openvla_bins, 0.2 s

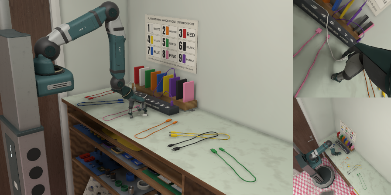R -46 92 1984, 4 94 33, 88 -19 43, 48, tips 15 6 125, 15 93 125, 6 44 73. Base. Camera 732, -1 -95 -32

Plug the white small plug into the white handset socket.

131 126 129 128 128 128 144 128 126 128 128 127 128 128 128 128 128 128 128
